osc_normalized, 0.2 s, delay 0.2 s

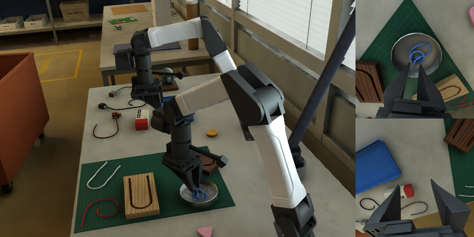R 398 -294 121, -3 4 -100, 3 100 4, 75. L 293 79 31, 2 1 -100, 69 72 1, 24. Camera 305 888 678, 2 -89 -46, -100 0 -6

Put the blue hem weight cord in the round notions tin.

[0.000, 0.000, 0.000, 0.000, 0.000, 0.000, -1.00, -0.024, 0.023, 0.211, -0.010, -0.010, 0.000, 0.36]
